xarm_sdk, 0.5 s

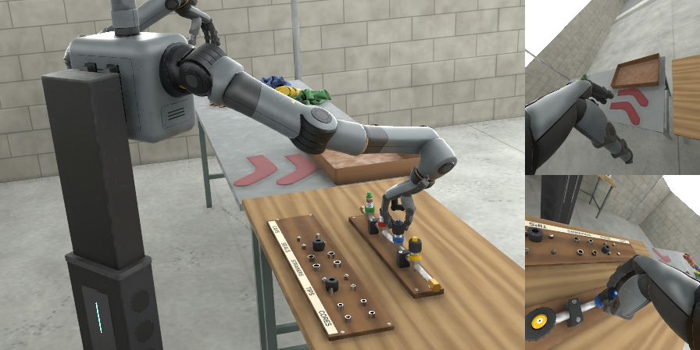R 429 -541 104, 0 0 -100, -2 100 0, 24, tips 17 26 123, 25 66 124, 6 67 124, -13 40 66. L 560 230 531, 0 0 -100, -100 0 0, 96, tips 17 13 122, 29 -106 123, 6 -107 125, -18 -107 121. Base. Camera -1036 -1279 841, 73 59 -34, 61 -79 -7
right.set_servo_cartesian([429.1, -540.8, 103.8, -179.8, 0.0, -178.7])
right.set_gripper_position(212)
right.move_thumb(17.2, 25.9, 123.3)
right.move_index(25.2, 65.9, 124.5)
right.move_middle(5.6, 67.0, 124.4)
right.move_ring(-13.1, 40.4, 65.8)
left.set_servo_cartesian([560.0, 229.6, 530.7, 180.0, 0.0, -90.0])
left.set_gripper_position(850)
left.move_thumb(17.0, 12.7, 122.0)
left.move_index(29.1, -106.0, 123.5)
left.move_middle(5.6, -106.9, 124.6)
left.move_ring(-18.0, -107.0, 121.0)
base.move(0.0, 0.0, 0.0)

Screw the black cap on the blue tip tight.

right.set_servo_cartesian([430.4, -540.5, 104.1, -179.4, 0.2, -206.3])
right.set_gripper_position(73)
right.move_thumb(18.3, 40.3, 119.8)
right.move_index(24.2, 58.5, 122.6)
right.move_middle(5.6, 60.5, 122.1)
right.move_ring(-13.2, 40.2, 60.1)
left.set_servo_cartesian([560.2, 230.0, 530.4, 180.0, 0.0, -90.0])
